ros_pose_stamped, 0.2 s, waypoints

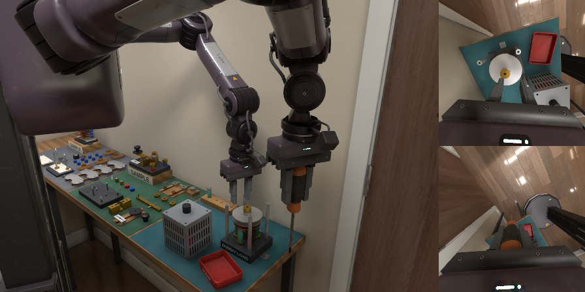R 431 -250 334, 0 0 -100, -100 -1 0, 29. L 437 34 175, 0 0 -100, -99 -14 0, 34. Base. Camera 116 -721 647, 30 88 -36, 94 -33 -1
right_pose: {position: {x: 0.4313, y: -0.2502, z: 0.3338}, orientation: {x: -0.712, y: 0.703, z: 0.002, w: 0.001}}
right_gripper: {position: 0.0288}
left_pose: {position: {x: 0.4367, y: 0.0342, z: 0.1748}, orientation: {x: -0.755, y: 0.656, z: 0.002, w: 0.000}}
left_gripper: {position: 0.0342}
base: {forward: 0.0000, left: 0.0000, turn_left: 0.000}

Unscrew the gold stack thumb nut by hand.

right_pose: {position: {x: 0.4313, y: -0.2503, z: 0.3339}, orientation: {x: -0.712, y: 0.702, z: 0.002, w: 0.001}}
right_gripper: {position: 0.0003}
left_pose: {position: {x: 0.4488, y: 0.0288, z: 0.1721}, orientation: {x: -0.588, y: 0.809, z: 0.002, w: 0.000}}
